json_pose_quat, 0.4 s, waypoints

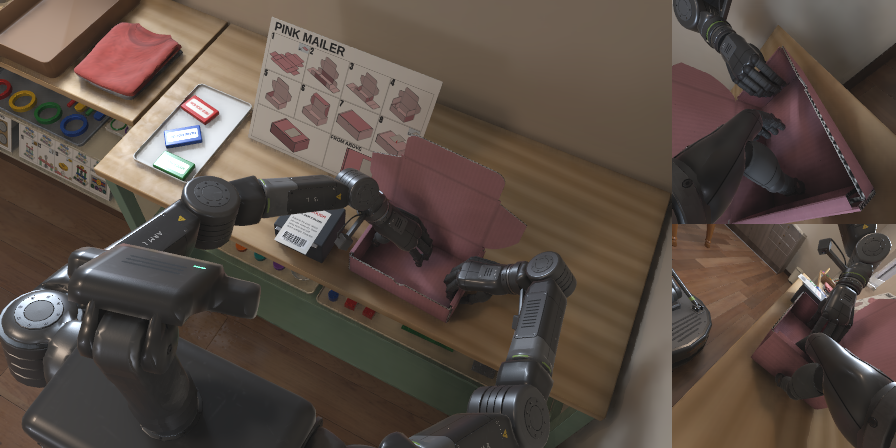R 535 -245 762, 0 14 -99, -3 99 14, 4, tips 16 43 123, 21 63 125, 4 62 124, -12 61 121, -28 60 109. L 579 -83 766, 17 2 -98, -2 100 1, 87, tips 15 4 124, 21 -98 126, 4 -98 126, -12 -98 121, -28 -99 105. Base. Camera -88 -238 1924, 49 22 -84, 44 -90 1
{"right": {"position": [0.535, -0.245, 0.762], "rotation": [0.000, 0.013, -0.998, -0.069], "gripper": 0.004, "thumb": [0.016, 0.043, 0.123], "index": [0.021, 0.063, 0.125], "middle": [0.004, 0.062, 0.124], "ring": [-0.012, 0.061, 0.121], "little": [-0.028, 0.060, 0.109]}, "left": {"position": [0.579, -0.083, 0.766], "rotation": [0.087, -0.008, 0.996, 0.008], "gripper": 0.087, "thumb": [0.015, 0.004, 0.124], "index": [0.021, -0.098, 0.126], "middle": [0.004, -0.098, 0.126], "ring": [-0.012, -0.098, 0.121], "little": [-0.028, -0.099, 0.105]}, "base": [0.000, 0.000, 0.000]}

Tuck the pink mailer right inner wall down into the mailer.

{"right": {"position": [0.535, -0.245, 0.802], "rotation": [0.001, -0.043, -0.999, -0.025], "gripper": 0.010, "thumb": [0.016, 0.040, 0.123], "index": [0.021, 0.067, 0.125], "middle": [0.004, 0.065, 0.124], "ring": [-0.012, 0.064, 0.121], "little": [-0.028, 0.064, 0.109]}, "left": {"position": [0.578, -0.081, 0.750], "rotation": [0.087, -0.033, 0.996, -0.004], "ring": [-0.012, -0.097, 0.121], "little": [-0.028, -0.099, 0.106]}, "base": [0.000, 0.000, 0.001]}
